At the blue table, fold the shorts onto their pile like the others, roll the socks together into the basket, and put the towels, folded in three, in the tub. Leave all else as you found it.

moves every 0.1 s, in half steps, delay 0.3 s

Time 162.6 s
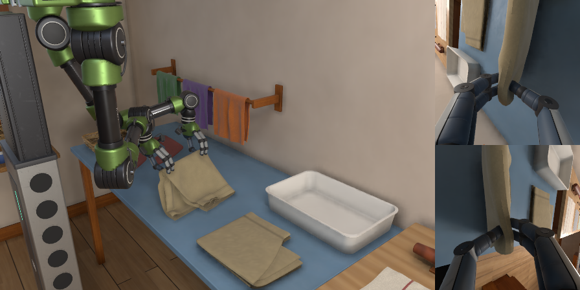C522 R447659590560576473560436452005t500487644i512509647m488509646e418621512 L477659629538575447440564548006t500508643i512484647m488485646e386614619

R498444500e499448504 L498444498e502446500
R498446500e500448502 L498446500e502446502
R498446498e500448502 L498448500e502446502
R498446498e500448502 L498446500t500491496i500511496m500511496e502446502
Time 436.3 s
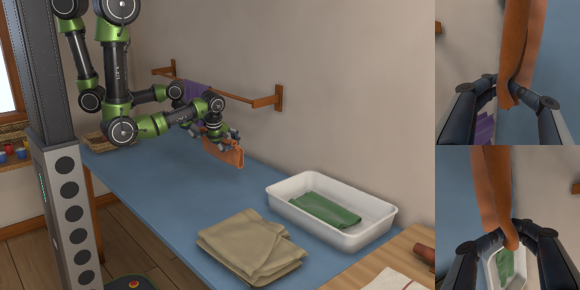C522 R512642607551567554554426540003t500492642i512512646m488513646e418599542 L484642645568566532446574460004t500507641i512487646m488487646e370599635

B505456500
B505450500
B505445500
B506441500
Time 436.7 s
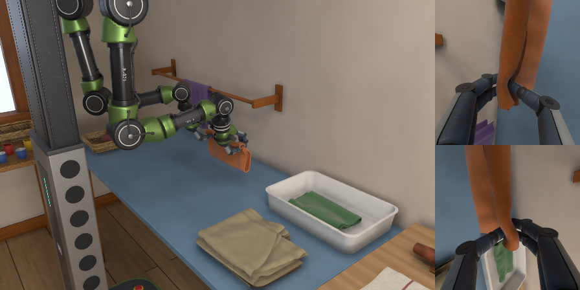C522 R522642596551567554554426540003t500492642i512512646m488513646e427599531 L494642634568566532446574460004t500507641i512487646m488487646e380599625

B506436500
B506434500
B506433500
B507432500
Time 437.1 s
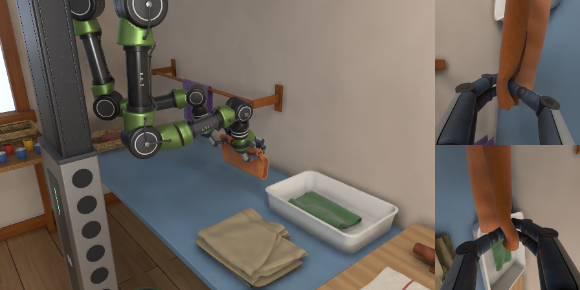C522 R538642578551567554554426540003t500492642i512512646m488513646e444599513 L510642616568566532446574460004t500507641i512487646m488487646e396599606

B507433500
B507435500
B506439500
B506443500
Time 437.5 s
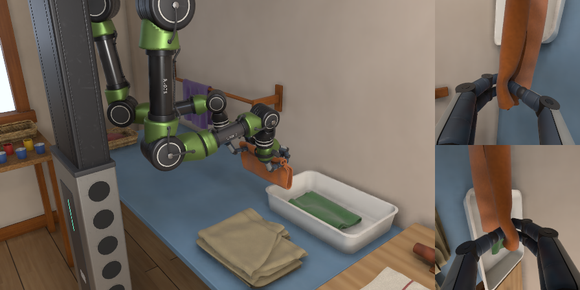C522 R557642556551567554554426540003t500492642i512512646m488513646e462599492 L529642594567566532446574460004t500507641i512487646m488487646e415599585

B505448500
B504453500
B503460500
B503468500
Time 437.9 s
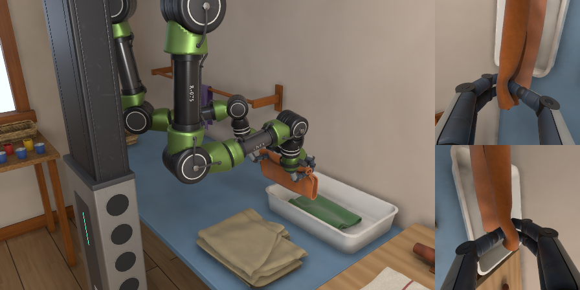C522 R573642538551567554554426540003t500492642i512512646m488513646e478599474 L545642576567566532446574460004t500507641i512487646m488487646e431599568

B503477500
B502485500
hold
hold
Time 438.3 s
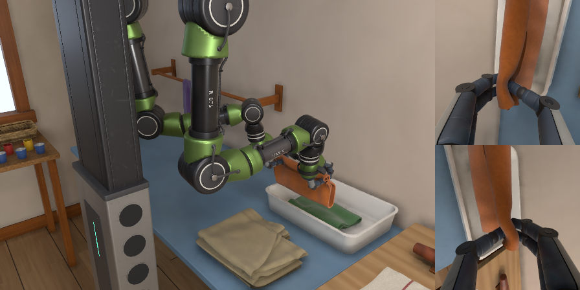C522 R583642527551567554555426540003t500492642i512512646m488513646e488599464 L555642565567566533446574460004t500507641i512487646m488487646e440599557

hold
hold
hold
hold
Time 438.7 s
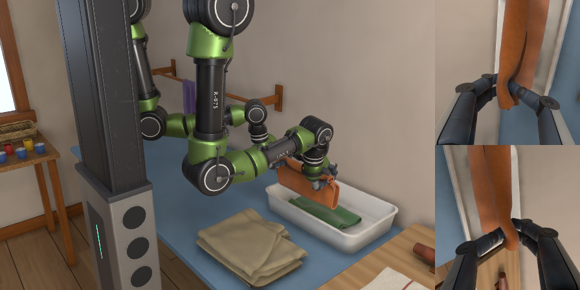C522 R583642527551567554554426540003t500492642i512512646m488513646e489599462 L555642565567566532446574460004t500507641i512487646m488487646e441599556

hold
hold
hold
hold
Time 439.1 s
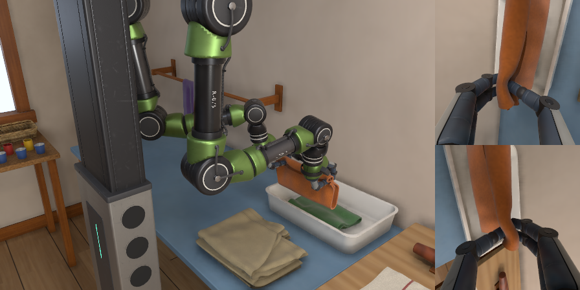C522 R583642527551567554554426540003t500492642i512512646m488513646e489599463 L556642565567566532446574460004t500507641i512487646m488487646e441599556

hold
hold
hold
R514498512500500500500 L514498512
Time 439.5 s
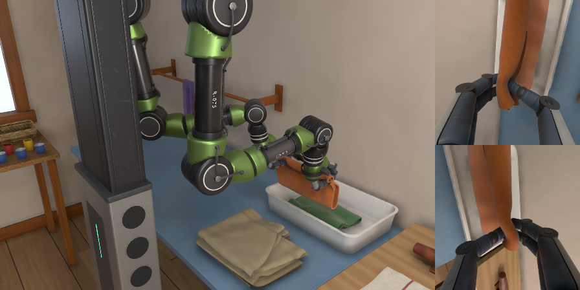C522 R583642527551567554554426540003t500492642i512512646m488513646e489599463 L555642565567566532446574460004t500507641i512487646m488487646e441599556

R532498527 L533498525
R556498545500500502500 L558498545498500502500
R573498557498500502500 L575498557
R584498565498500502500 L584498565497500504500
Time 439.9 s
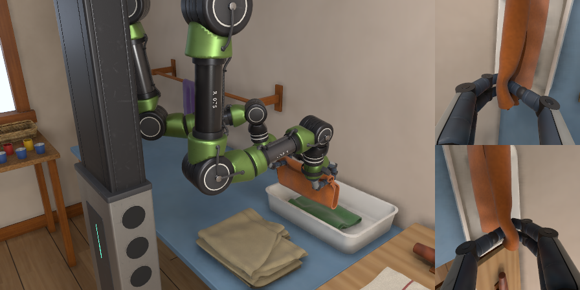C522 R585642529551567554555426540003t500492642i512512646m488513646e492600464 L558642566567566532446574460004t500507641i512487646m488487646e444599556

R587498567498500502500 L586498565
R586496565 L584496565497500504500
R582494564498500502500 L582496564
R576494560498498502500 L578494560
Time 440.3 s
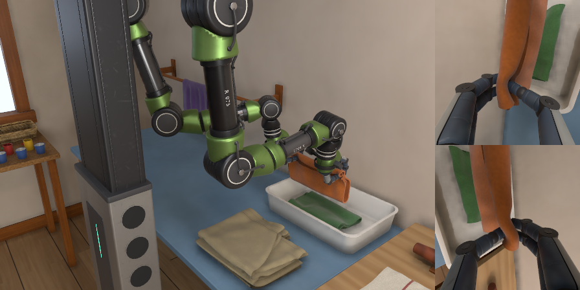C522 R599642539550568553556427541003t500492642i512512646m488513646e507599473 L572642577566568531445573459004t500507641i512487646m488487646e458596559

R569496554 L571496555500502502500
R556496545500500502500 L556496545
R541496534500500502500 L541496534
R523496520 L521496519498500500500
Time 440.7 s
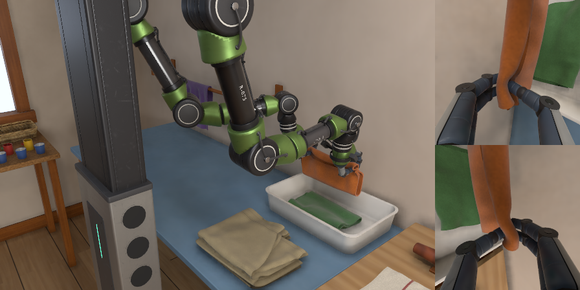C522 R613642550549569553556429542003t500492642i512512646m488513646e522595483 L586642587565569531444571459004t500507641i512487646m488487646e474590563

hold
hold
L496496499500500500500
hold
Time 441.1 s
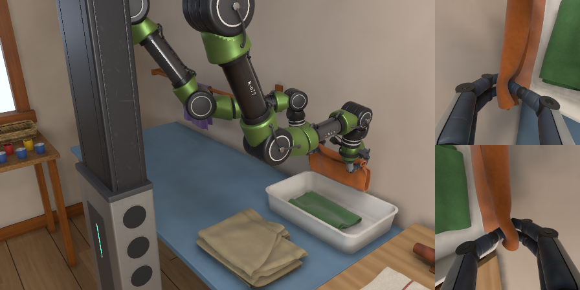C522 R620642555548570553557429542003t500492642i512512646m488513646e529592487 L592642592565570530443571458004t500508641i512487646m488487646e480586566

hold
hold
hold
L498498502
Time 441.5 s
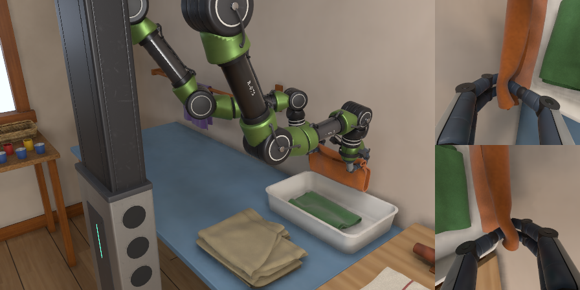C522 R619642554548570553557429542003t500492642i512512646m488513646e529592487 L592642592565570530443571458004t500508641i512487646m488487646e481586566

hold
hold
hold
hold
hold
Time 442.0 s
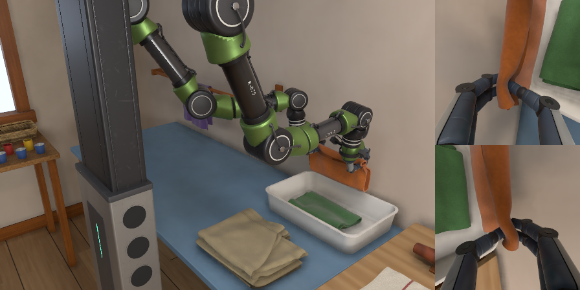C522 R619642554548570553557429542003t500492642i512512646m488513646e529592487 L592642592565570530443571458004t500508641i512487646m488487646e481586566

R498502500 L498502500
R498514500e504514503 L498514500e504514501
R496532499e504532503 L496532499e504532501
R496550499e504548503 L496550499e504546501
R498560500e502552502 L496562499e504550501
R498560500e504552503 L498560500e504550501
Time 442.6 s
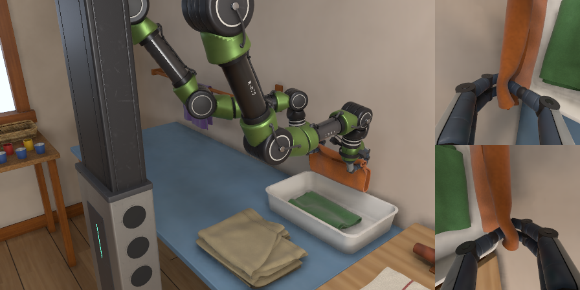C522 R619644554548570553557429542003t500492642i512512646m488513646e529594487 L592644592565570530443571458004t500508641i512487646m488487646e481588566

R498554500e504552503 L498556500e504550501
R498550500e504552503 L498550500e504550501
R496546499e504552503 L496548499e504550501
R496538499e504550503 L496538499e502550500
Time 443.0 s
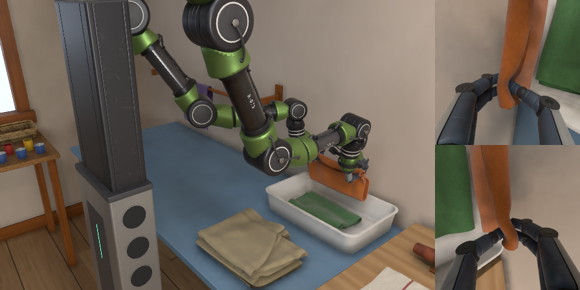C522 R619654555548570553557429542003t500492642i512512646m488513646e529604487 L592654592565570530443571458004t500508641i512487646m488487646e481597566

Re504536503 L496522499e502536500
R498508500
hold
hold
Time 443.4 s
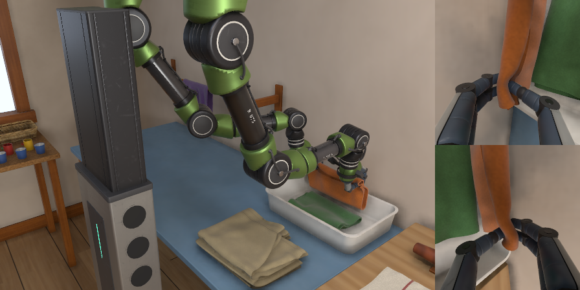C522 R619662554548570553557429542003t500492642i512512646m488513646e529612487 L592662592565570530443571458004t500508641i512487646m488487646e481606566

hold
hold
R498498500
hold
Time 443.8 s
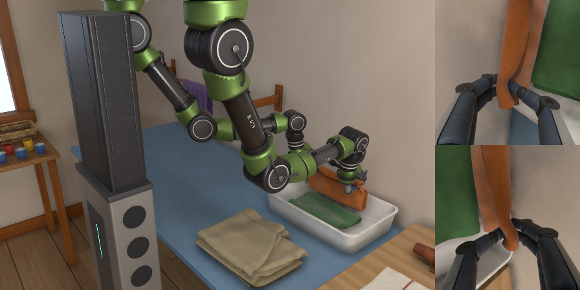C522 R619663554548570553557429542003t500492642i512512646m488513646e529613487 L592663592565570530443571458004t500508641i512487646m488487646e481606566

hold
R496506497498500502500 L496506499500500502500
R493516495495500503500 L493514495497500504500
R487528490495500505500 L487526490495500507500
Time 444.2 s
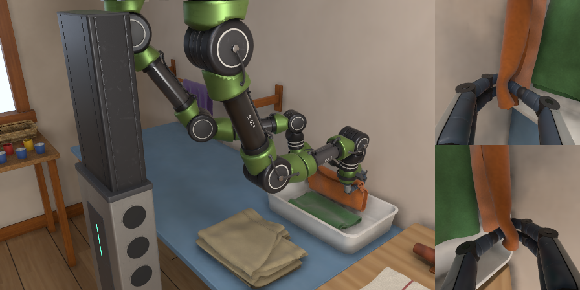C522 R619663554548570553557429542003t500492642i512512646m488513646e529613487 L592663592565570530443571458004t500508641i512487646m488487646e481606566

R482534485493500509500 L482534487493500509500
R477536480490500511500 L474536482492500511500
R471532478490500513500 L469534479492500513500
R465530477490500513500 L463532474490500515500
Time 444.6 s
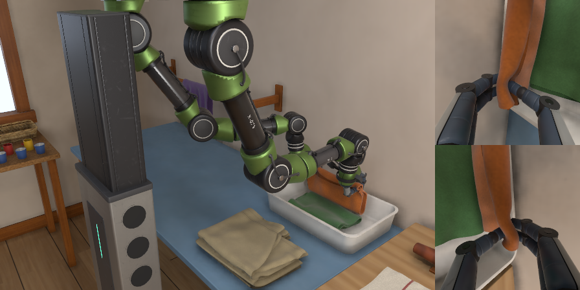C522 R618667553546573551559432543003t500492642i512512646m488513646e529613487 L591667591562573528440567456004t500508641i512487646m488487646e481606566

R461530474490500513500 L461530474490500515500
R463530474490500515500 L463530476490500515500
R465532477488500516500 L465532477490500515500
R467534477488500516500t500517491i500483492m500482492 L469534479488500514500
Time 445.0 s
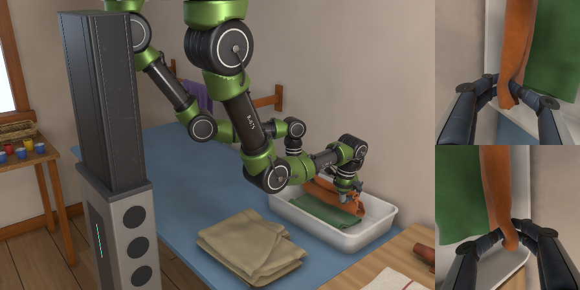C522 R613673549540579546564440547003t500492642i512511646m488513646e528613486 L585673587556579524435560453004t500508641i512487646m488487646e481606565

R471536480488500516500t500511495i500488495m500487495 L469536479488500516500
R473536480490498515500t500507498i500492497m500491497 L472536482488500516500
R476532482490500515500 L474532484490500515500
R480528487490500513500 L480528487490500513500t500480489
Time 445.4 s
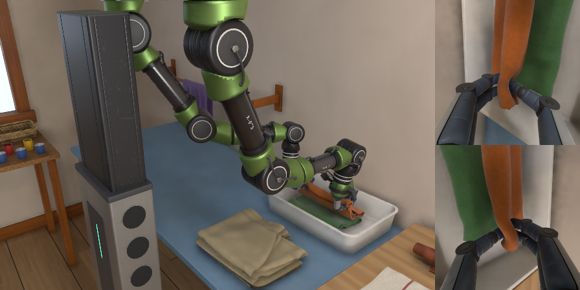C522 R607679545532586540570450551004t500491642i512511646m488513646e528613486 L579679583549585519430551449004t500508642i512487646m488487645e481606565

R485520490493500509500i500491496 L483522489493500509500
R489512494495500505500m500490496 L489514494495500505500
hold
R496500499
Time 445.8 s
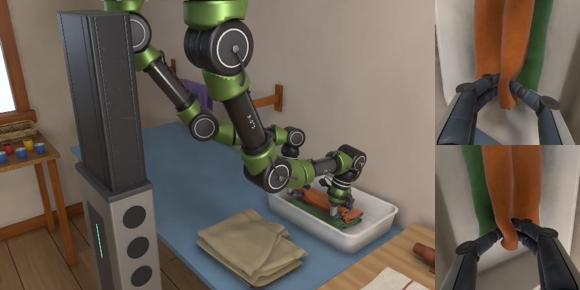C522 R603684542525590535573458554005t500490643i512512646m488513646e529613487 L576685580542590514427542447004t500508642i512487646m488487645e483605566

hold
hold
R498502500498500502500 L498500500497500504500
R500506500497500506500 L498504502495500505500
R500508500495500507500 L498508502495500507500
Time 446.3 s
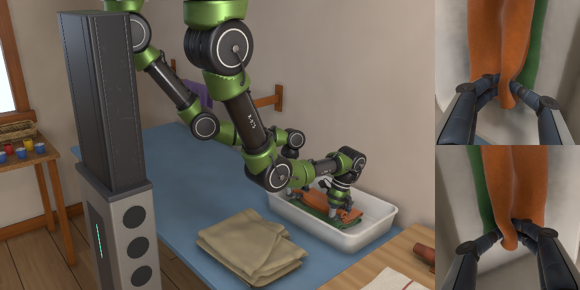C522 R603685542524591535574460554005t500490643i512512646m488513646e530612487 L575686580541590513426541446004t500508642i512487646m488487645e483604566

R500508500495500507500 L496510501495500507500
R498508498495500507500t500505498i500494497m500493497 L496508499495500507500t500486494i500515494m500514495
R496506497495500507500t500497500i500501499m500500499 L494506499493500509500t500501500i500502498m500502499
R495500495493500509500t500490502i500507500m500506500 L494502499492500511500t500510503i500494501m500494501
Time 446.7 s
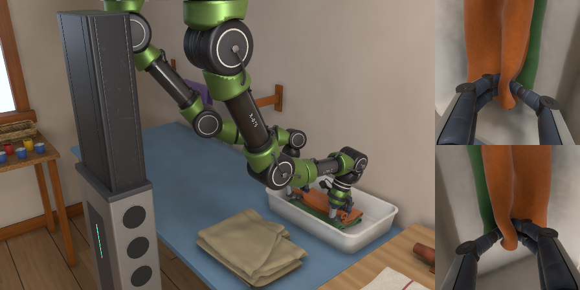C522 R603687542521592532575463555005t500490643i512512646m488513646e532611489 L575687580538592511425537445004t500509642i512488646m488487645e487602567

R493498495490500511500t500491502m500505500 L494498499492500511500t500511503i500493501m500494501
R492498497490500511500t500488502i500510501m500509501 L492498497492500511500t500514503i500490501m500490501
R492498497492500511500t500493501i500506501m500506501 L493498495493500509500i500494501m500494501
R492498497495500507500t500493500i500506500m500507500 L493496495493500507500i500494500m500494500
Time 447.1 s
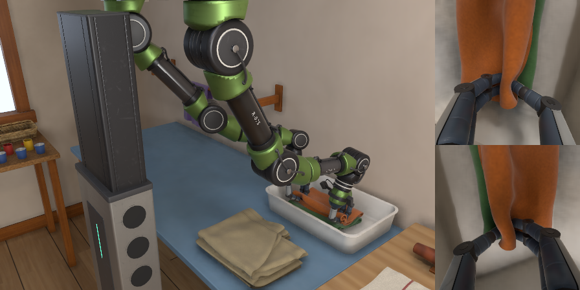C522 R602688541516594529577470556016t500483645i512516646m488517646e535609491 L575688580532594507423530444016t500516644i512483646m488484646e491598569

R493496495497500506500t500497500 L490496497495500505500t500503500m500496500
R491498495t500496500i500505500m500506500 L490496497t500503500i500495500m500495500
R491498495t500497500 L491496495
R490498497t500495500i500506500m500505500 L491496495t500505500i500495500m500495500
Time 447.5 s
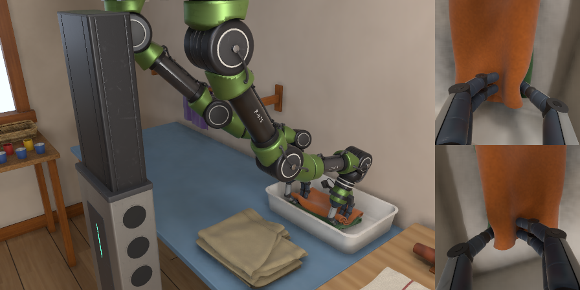C522 R602688541511596525578476557032t500475646i512523646m488524646e538607492 L574688579528596503422524443032t500526646i512476647m488476647e494595570

R492496497i500504500 L491496495t500503500
R492496497t500494500i500506500m500505500 L491496495t500505500i500494500m500494500
R493496495t500496500i500504500 L489496494i500497500m500497500
R491496495t500494500i500506500m500506500 L491496495t500506500i500494500m500494500
